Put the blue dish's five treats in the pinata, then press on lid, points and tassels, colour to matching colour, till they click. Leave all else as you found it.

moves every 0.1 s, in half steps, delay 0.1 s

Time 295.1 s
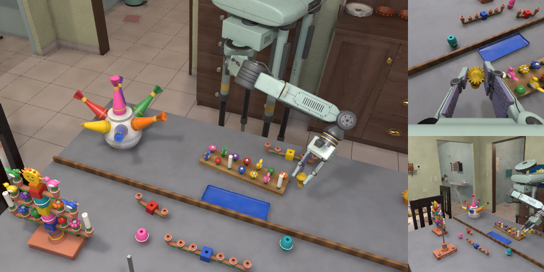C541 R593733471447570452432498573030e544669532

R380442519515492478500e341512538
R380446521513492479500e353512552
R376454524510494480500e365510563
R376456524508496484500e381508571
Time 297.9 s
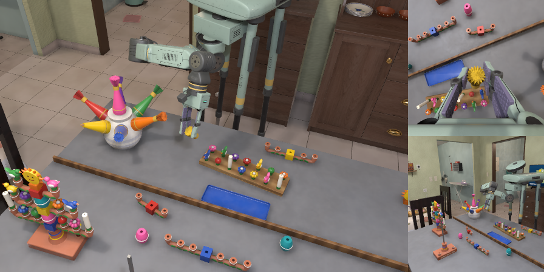C541 R492706496484592464424512564030e443675579

B514457500
B514458500
B515458500
B514459500
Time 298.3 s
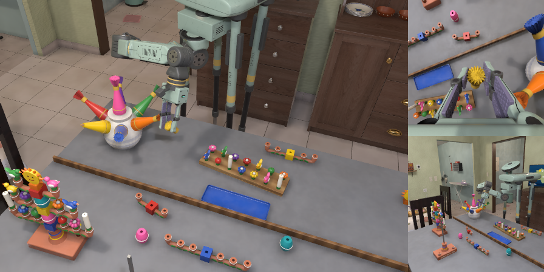C541 R474706503484592464424512564030e425675586

B513461500
B513464500
B512467500
B510471500
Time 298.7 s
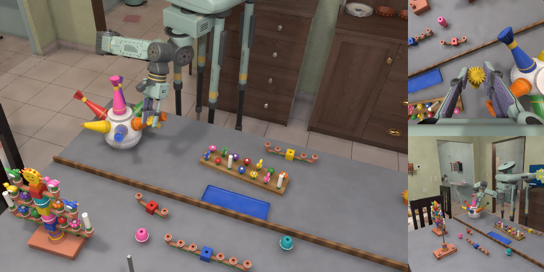C541 R457706509484592464424512564030e408675592

B508474500
B507478500
B506483500
B505488500
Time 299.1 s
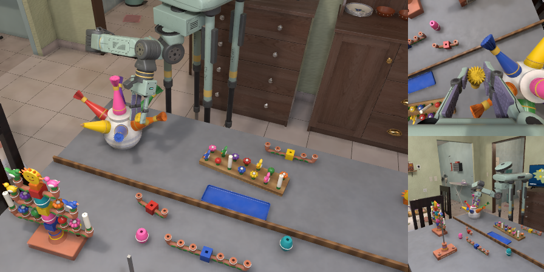C541 R447706513484592464424512564030e396675597

B503493500
hold
hold
R498500499
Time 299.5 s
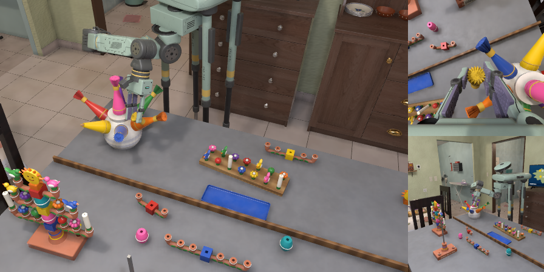C541 R444706514484592464424512564030e393675598

R479500498502500501500
R455498495503500499500
R426496492505500498500
R400496491508500497500
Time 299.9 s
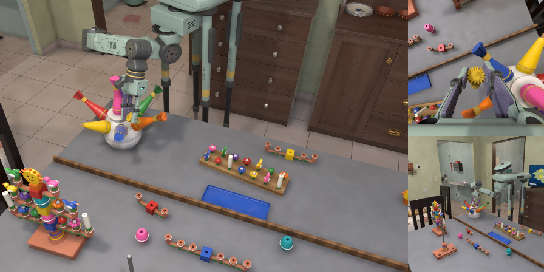C541 R438706513485593465424512564030e392675599

R381498490510500497500
R371498488510500497500
R370496487510502497500
R370498487509502495500
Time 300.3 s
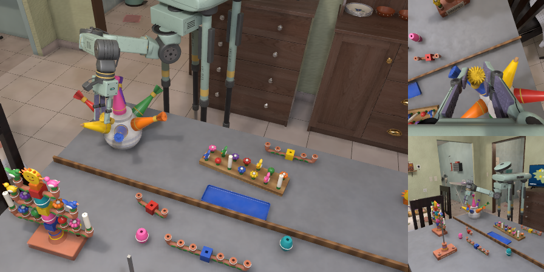C541 R412705511488595473425509565030e387678605

R371504488509500493500
R374510491509500488500
R385522498511498478500
R408532505509496471500
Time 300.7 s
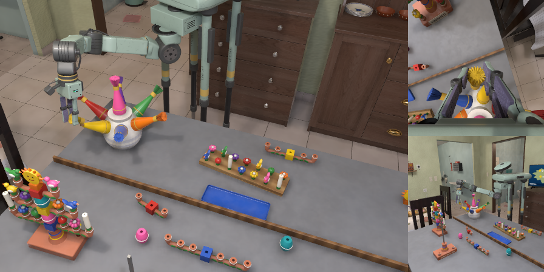C541 R384706509496598480426511566030e386680605

R457540515506498474500
R502540522503498482500
R521532523502498490500
R522520520500500494500
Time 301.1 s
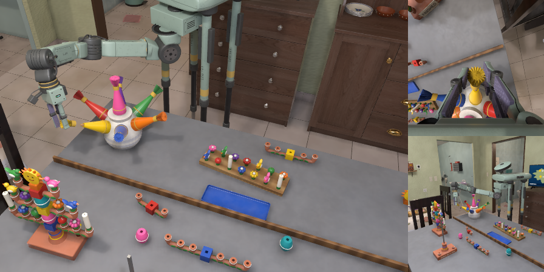C541 R377714512514598484427521565030e385686604

R515510510e491516512
Re498510499
hold
hold
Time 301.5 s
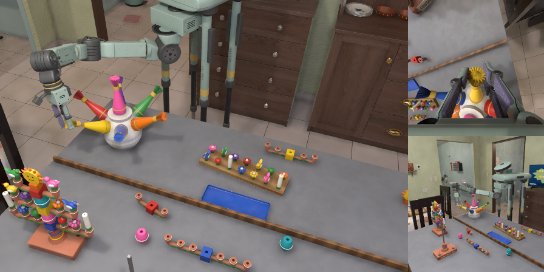C541 R380716514515598484427522565030e383690607

R500500500
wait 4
R498500499
hold
hold
hold
R501502503501498503500
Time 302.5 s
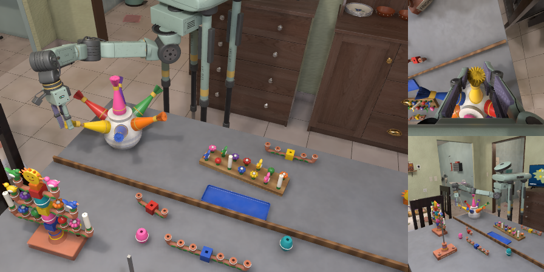C541 R379716514515598484427522565030e383690607

R503506503500496506500
R505508504500496506500
R507508505
R506506507
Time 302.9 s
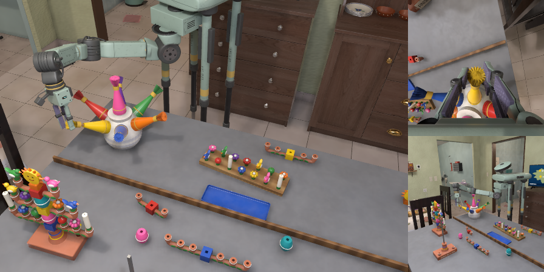C541 R380717515512598484425520563030e382690608

R506504507
R505504504
R505504504
R505504504
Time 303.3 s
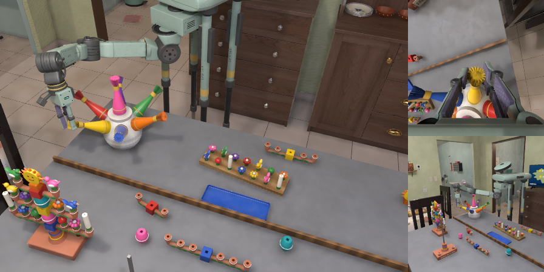C541 R381719516512598484425520563030e382691609

R505504504
R507506505
R507506505
R506504507
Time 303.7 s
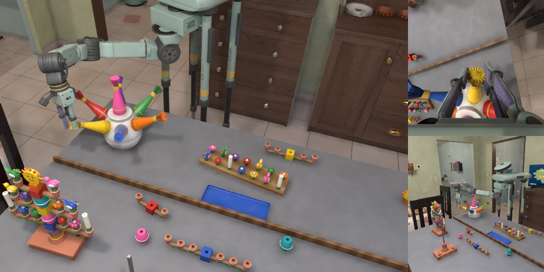C541 R383719517512598484425519563030e381692611

R506506507
R500502500
hold
hold
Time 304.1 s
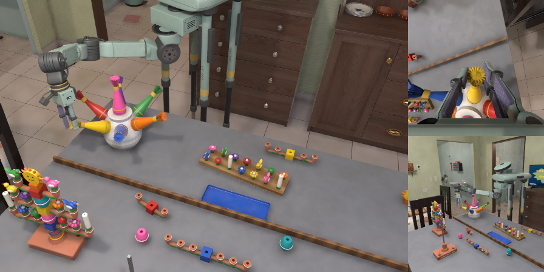C541 R383719517512598484425519563030e381692611

R500502500500500500500
hold
hold
R498502499
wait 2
R500502500500500500513
hold
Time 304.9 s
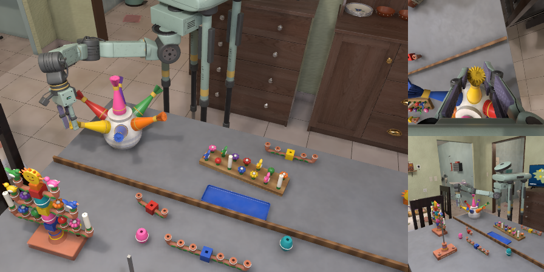C541 R383719517512598484425520563030e381692611

hold
R500500500
hold
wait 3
R499482504500500500505
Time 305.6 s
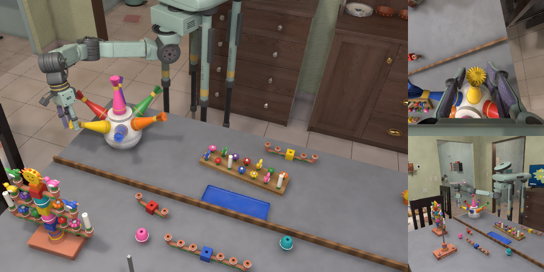C541 R383720517512598484425520563044e381692611

R495462507e505468504
R494438510e510446502
R499422514501498498540e514442501
R519410516501498498540
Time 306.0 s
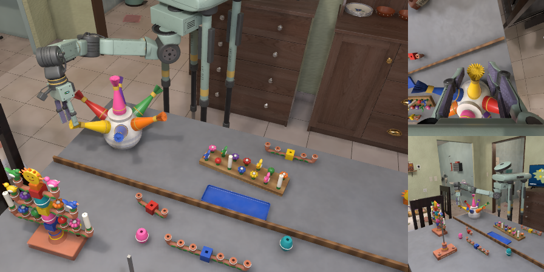C541 R382712518512598484425520563049e382686612

R540406518501498498540
R549414517500500500540
R544432515500500500533
R532454511500500500500
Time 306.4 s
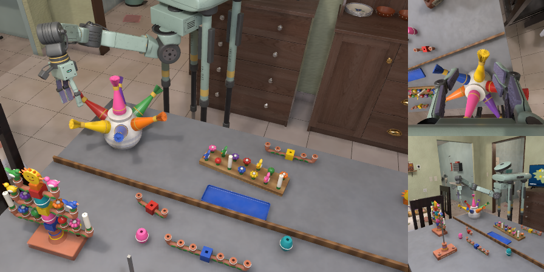C541 R389693522513598484425520563076e385675612

R519470505
R510486502500502500500
hold
hold
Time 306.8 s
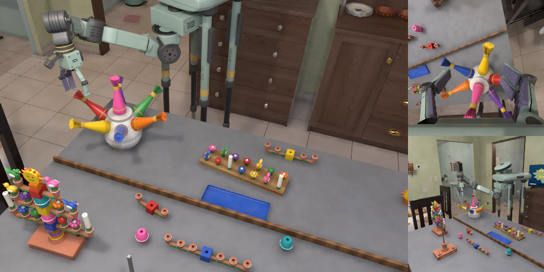C541 R394685524513598484425520563100e387670612

hold
hold
hold
hold
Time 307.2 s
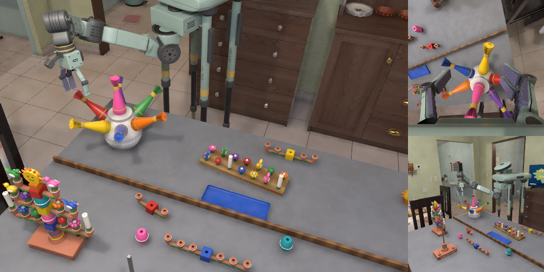C541 R394685524513598484425520563100e387670612

hold
hold
hold
hold
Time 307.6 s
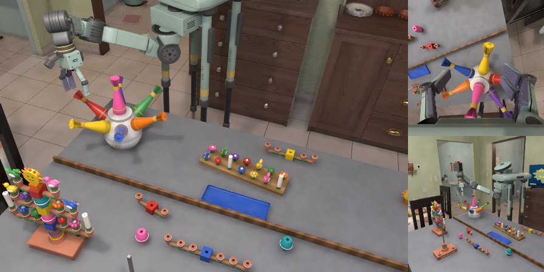C541 R394685524513598484425520563100e387670612

done
